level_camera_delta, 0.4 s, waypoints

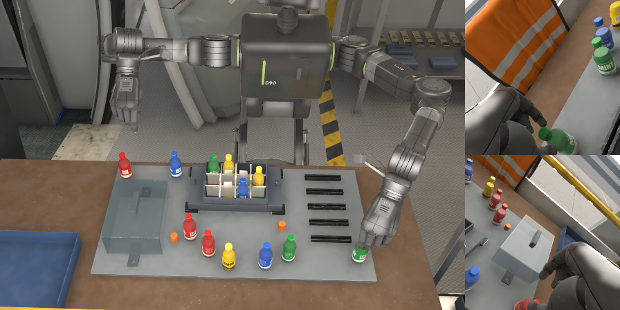R -266 873 946, 0 100 -6, -3 -6 -100, 20, tips 15 23 125, 15 71 125, 6 44 75, -10 40 66, -22 39 60. L 333 982 635, -3 100 -4, 53 5 85, 14, tips 15 -26 125, 15 -67 126, 6 -43 74, -10 -40 66, -22 -39 59. Base. Camera 1087, 0 73 69, 100 0 0

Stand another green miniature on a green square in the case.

R500500500500500500499t500500500i500500500m500500500l500500500 L500500500500500500487t500492500i501511500m500500500r500500500l500500499 B500500500
